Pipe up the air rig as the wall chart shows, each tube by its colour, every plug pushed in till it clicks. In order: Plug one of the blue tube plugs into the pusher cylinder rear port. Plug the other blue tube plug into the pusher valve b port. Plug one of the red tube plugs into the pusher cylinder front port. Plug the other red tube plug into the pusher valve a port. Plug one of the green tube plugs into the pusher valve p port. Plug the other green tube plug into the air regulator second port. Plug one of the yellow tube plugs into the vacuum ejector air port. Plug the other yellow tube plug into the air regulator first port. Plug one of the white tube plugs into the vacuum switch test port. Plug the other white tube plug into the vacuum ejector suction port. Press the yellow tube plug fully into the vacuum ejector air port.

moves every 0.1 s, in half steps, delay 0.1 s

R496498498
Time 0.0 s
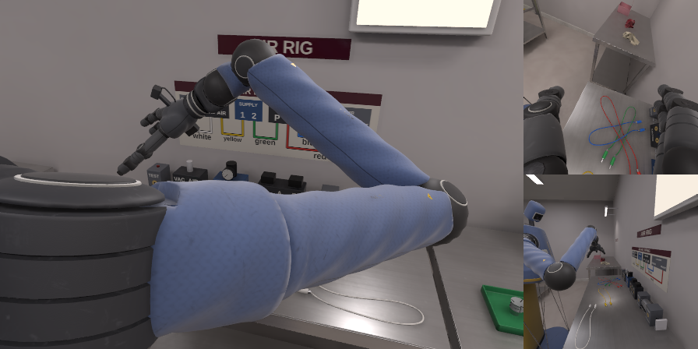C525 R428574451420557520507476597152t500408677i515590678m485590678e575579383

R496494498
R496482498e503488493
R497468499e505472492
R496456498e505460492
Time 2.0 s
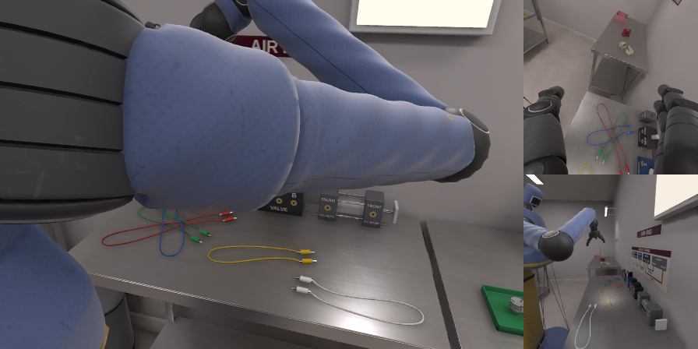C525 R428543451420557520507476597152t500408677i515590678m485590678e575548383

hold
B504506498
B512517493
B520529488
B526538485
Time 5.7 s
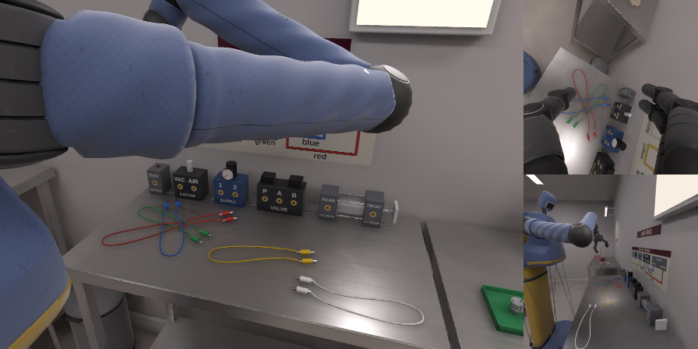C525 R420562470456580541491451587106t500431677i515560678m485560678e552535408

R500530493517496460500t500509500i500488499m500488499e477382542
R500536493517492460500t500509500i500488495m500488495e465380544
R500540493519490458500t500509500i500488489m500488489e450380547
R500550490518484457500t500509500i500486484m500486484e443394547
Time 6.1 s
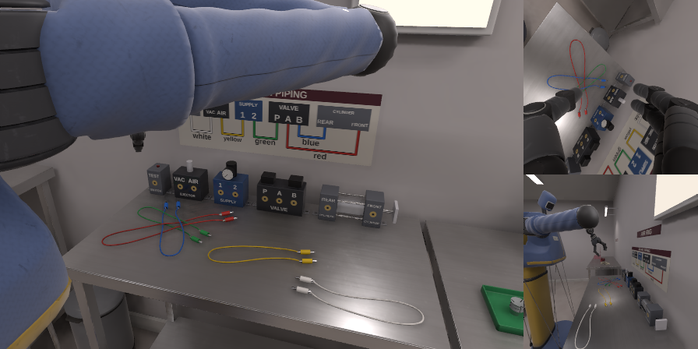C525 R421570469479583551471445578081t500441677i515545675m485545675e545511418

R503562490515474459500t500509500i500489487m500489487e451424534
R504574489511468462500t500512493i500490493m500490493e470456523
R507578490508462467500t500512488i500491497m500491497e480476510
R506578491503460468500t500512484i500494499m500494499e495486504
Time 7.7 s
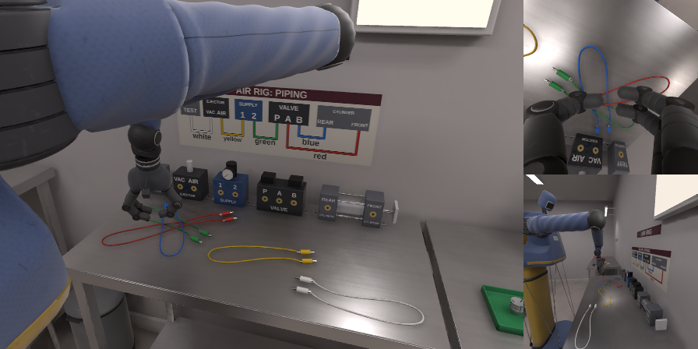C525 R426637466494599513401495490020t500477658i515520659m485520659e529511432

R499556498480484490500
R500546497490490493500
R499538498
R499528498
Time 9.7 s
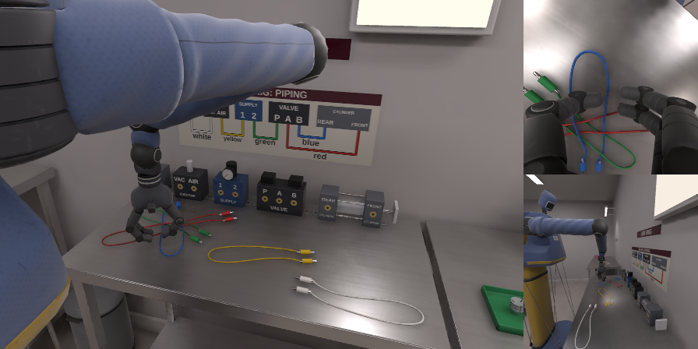C525 R426653465500600500402500479022t500477658i515521660m485521660e519520439

R500518500
R499514498
R499508498
R499504498
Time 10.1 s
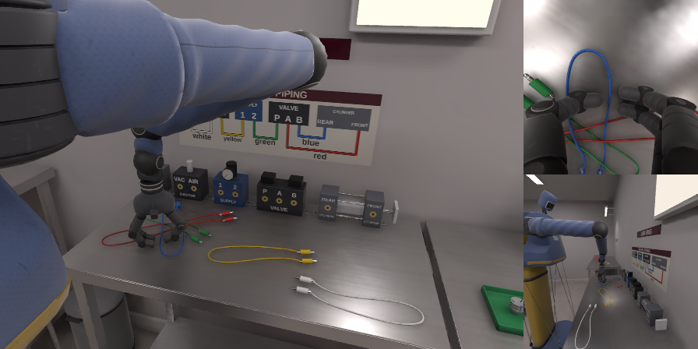C525 R427658466500600500402500479022t500477658i515521660m485521660e519523439

R499504498
hold
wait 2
Rt500505500i500496500m500496500
hold
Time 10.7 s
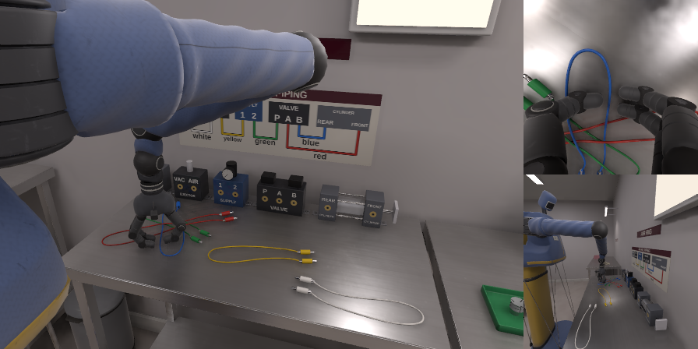C525 R427658466500600500402500479021t500477658i515521660m485521660e519523439

Ri500495500m500495500
Rt500503501i500496501m500496501
Ri500496501m500496501
Rt500502501i500496501m500496501
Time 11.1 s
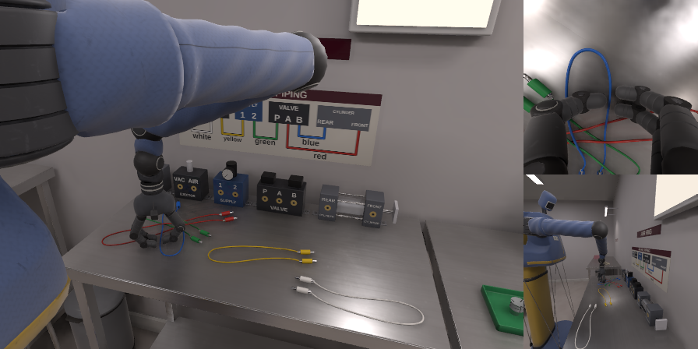C525 R427658466500600500402500479011t500483658i515516659m485516659e519523439

Rt500503500i500496500m500496500
Rt500503500i500495500m500495500
Rt500504500i500496500m500496500
Rt500503501i500496501m500496501
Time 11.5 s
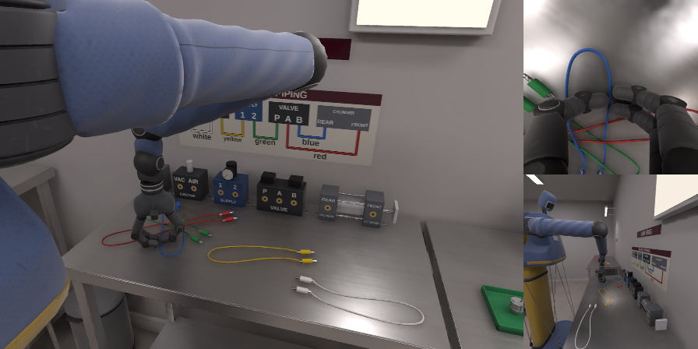C525 R427658466500600500402500479001t500486658i515510659m485510659e519523439

Rt500503501i500496501m500496501
Rt500503501
Rt500504500i500496500m500496500
Rt500504500i500495500m500495500
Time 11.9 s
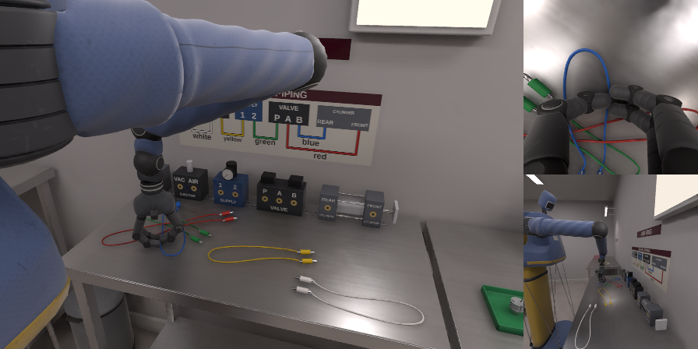C525 R427658466500600500402500479000t500489658i515507660m485507660e519523439

Rt500504500
Rt500501499i500499499m500499499
Rt500504497i500497498m500497498
Rt500507496i500495497m500494497
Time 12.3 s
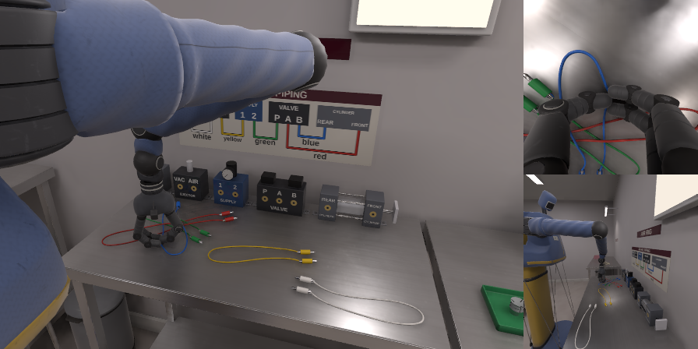C525 R427658466500600500402500479000t500490659i515505660m485506660e519523439

Rt500508496i500494497m500494497
Rm500494497
R498496497e498496501
R498484497e503484500
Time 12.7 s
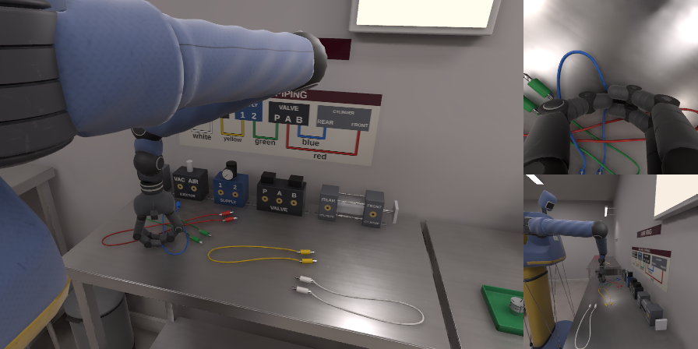C525 R427658466500600500402500479000t500491658i515505660m485505660e519523439

R497468500
R497454502
R496444505503498500500
R496432511507496500500
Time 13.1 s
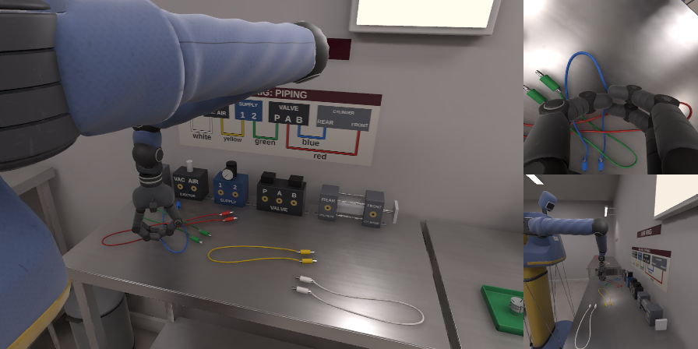C525 R427651466500600501402500479000t500491659i515505660m485505660e519519439

R495424516513496500500
R493420520518496501500e516446488
R492418523521496502500
R491418524523494500500
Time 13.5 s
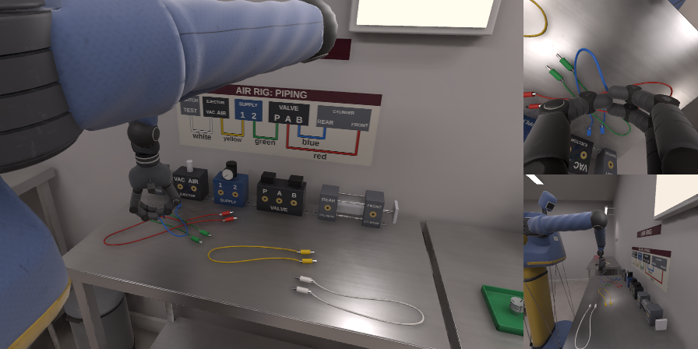C525 R426634471499599512403501476000t500491659i515505660m485505660e522508437

R491420524523492500500
R490420523524494502500e517454482
R491418522526494501500e520454480
R492418516526494501500e517456480
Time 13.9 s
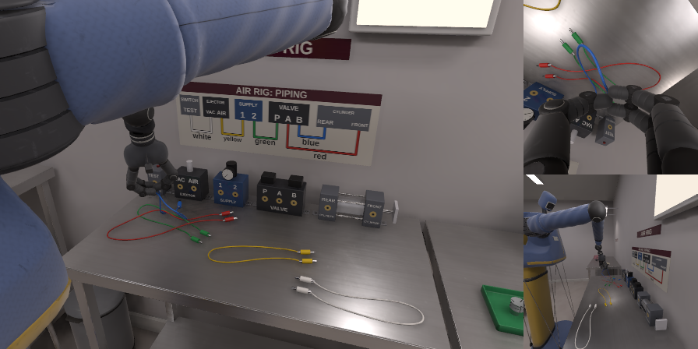C525 R425617477496596529404505472000t500491659i515505660m485505660e525497434

R492422506523494500500e519460478
R495426496520496500500e514458479
R498438484516496498500
R499452476512496499500
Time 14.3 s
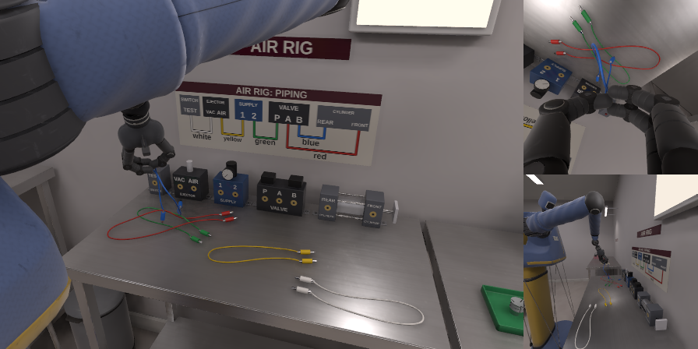C525 R424600478495589544405510469000t500491659i515505660m485505660e527486431

R500466473508498501500
R501480474506500501500
R500488480
R498494487502500499500
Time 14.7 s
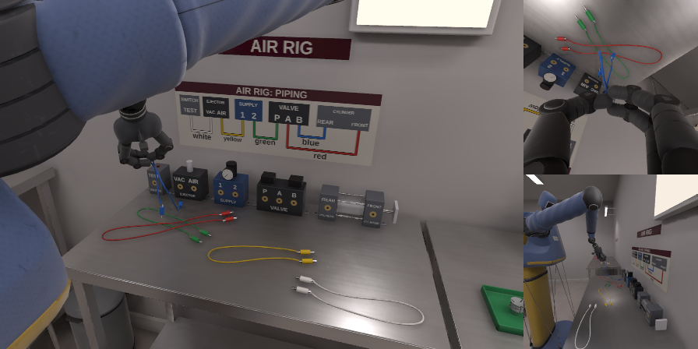C525 R425594473494587549406511469000t500491659i515505660m485505660e529481428

R498496494
R499496496
hold
R498498497
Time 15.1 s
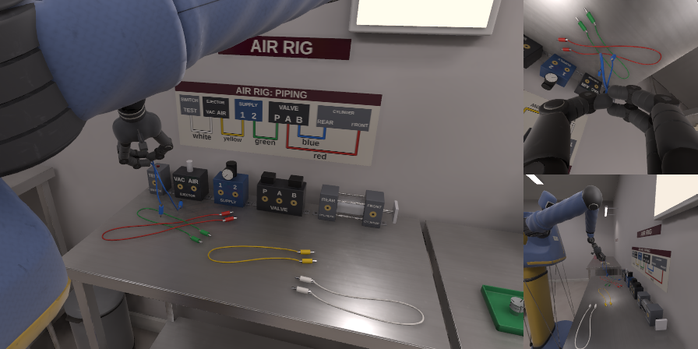C525 R425593472494586550406512469000t500491659i515505660m485505660e529481427

hold
R496498498
hold
hold
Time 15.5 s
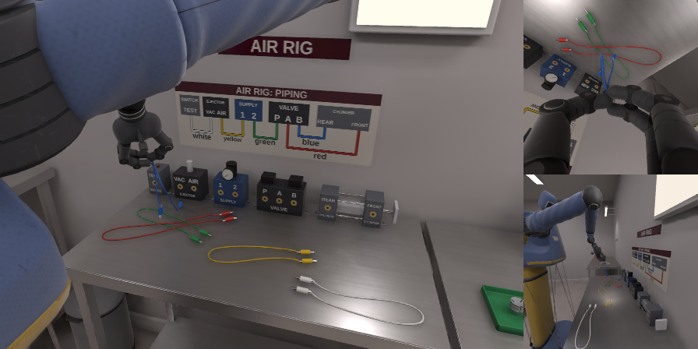C525 R425593471494587550406511469000t500491659i515505660m485505660e529481427

hold
hold
hold
hold
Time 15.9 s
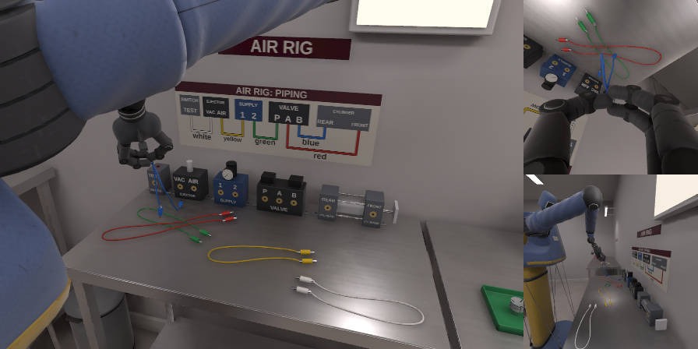C525 R425593471494587550406512469000t500491659i515505660m485505660e529481428

hold
hold
hold
hold
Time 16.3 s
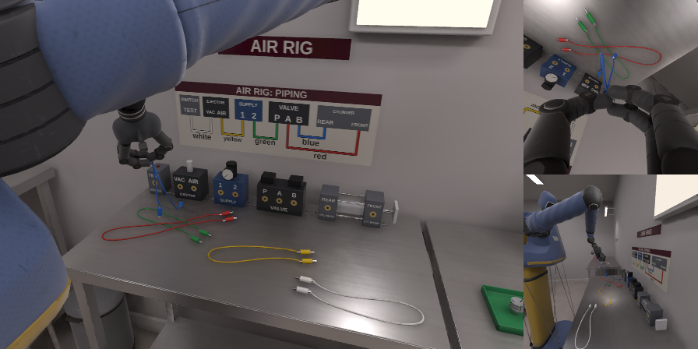C525 R425593472494587550406512469000t500491659i515505660m485505660e529481428

hold
hold
R497498490499498498500
R500500480
R503504468499498498500
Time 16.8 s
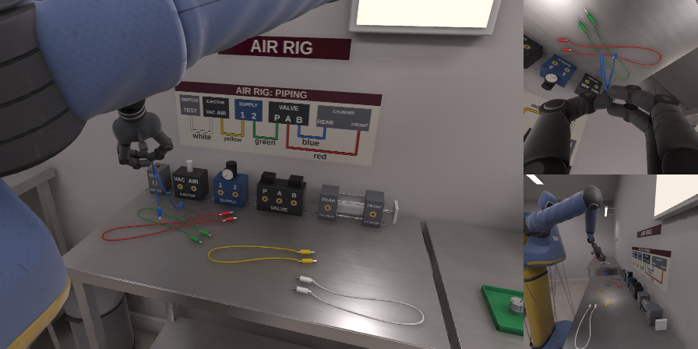C525 R425594471494587549406512468000t500491659i515505660m485505660e529481427

R506508458496496498500
R512514446492494496500e519506486
R520518440491494494500e524504482
R530524440488492494500e537518472
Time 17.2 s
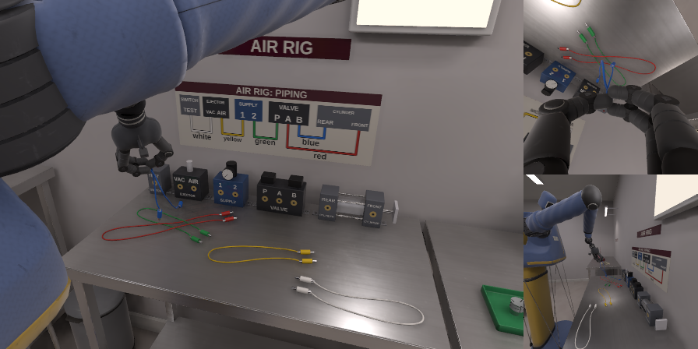C525 R427596462494588547407512465000t500491659i515505660m485505660e531481426

R541532442487488492500e547526463
R550538450484488492500
R552542459484488492500
R552546463482486493500
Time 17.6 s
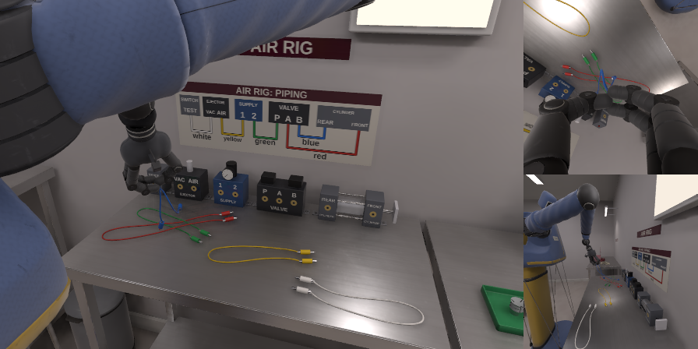C525 R436603450496592538411513457000t500491659i515505660m485505660e539485420

R552548466482486493500
R550548467482486493500e549536451
R546552468482484493500e539534459
R543556471484486495500e536538461
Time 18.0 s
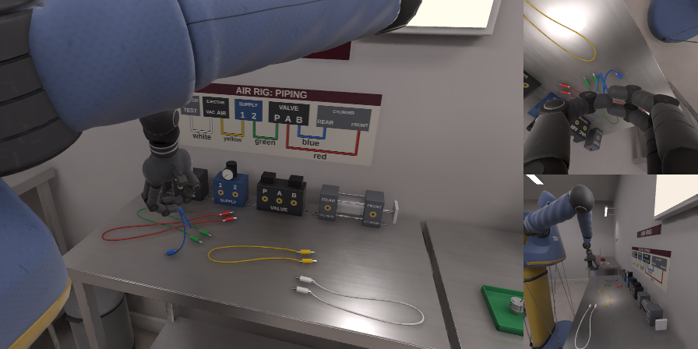C525 R449614442497597525417511446000t500491659i515505660m485505660e550493410

R541560472484486495500
R538564471484486495500
R532566473486486495500
R526570475488488497500e515546484
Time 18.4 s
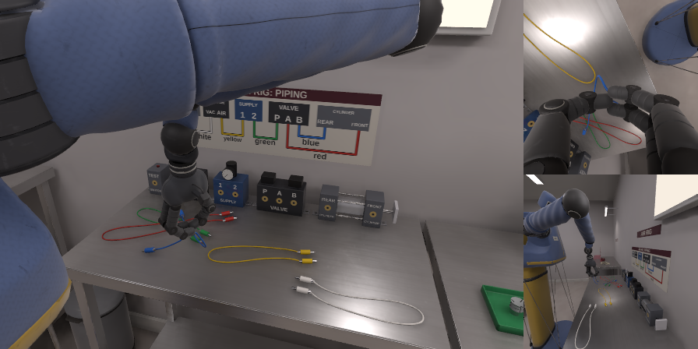C525 R458628436498599513424507436000t500491659i515505660m485505660e556502404

R523572478488488497500e508542491
R517570482489490498500
R512562486492492499500
R507552490494496499500
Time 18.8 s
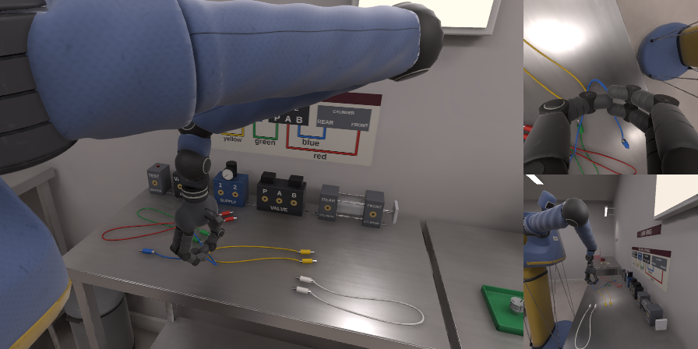C525 R464645431499600503430502429000t500491659i515504660m485505660e557512403

R502544493497498500500
R499532496499498498500e498522501
R499522496e500512500
R498512497
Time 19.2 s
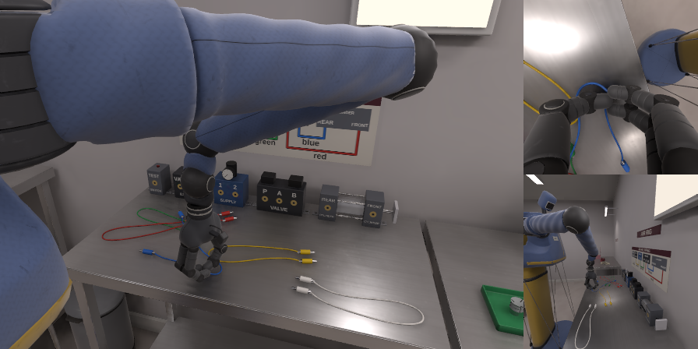C525 R466655429500600500432500427000t500491659i515504660m485505660e556518404

R499506498
R499502498
R499500498
hold
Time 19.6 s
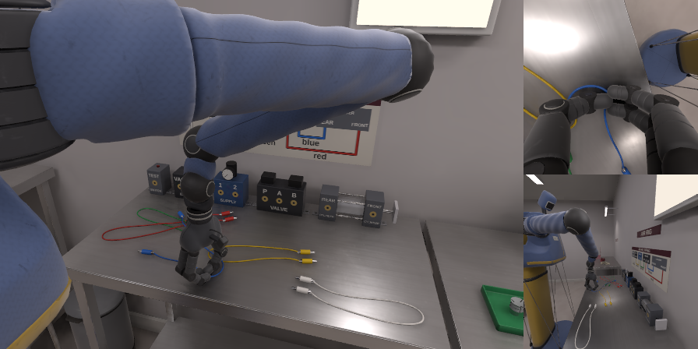C525 R466657429500600500432500427000t500491659i515504660m485505660e556520404

hold
hold
Rt500502497i500500498m500499498
Rt500493499i500510500m500509500
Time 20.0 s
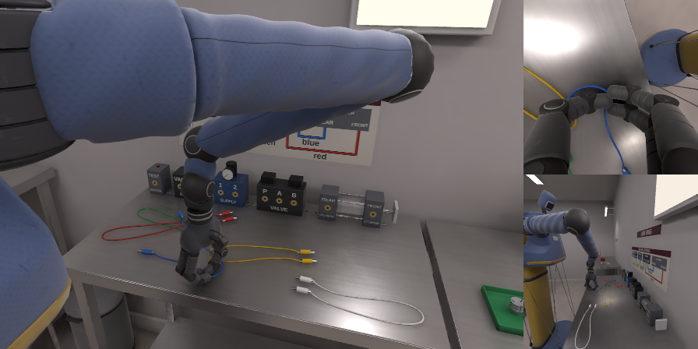C525 R466658429500600500432500427000t500491659i515504660m485505660e556520404

Rt500486500i500516500m500516500
Rt500485501i500518501m500517501
Rt500491501i500511501m500510501
hold
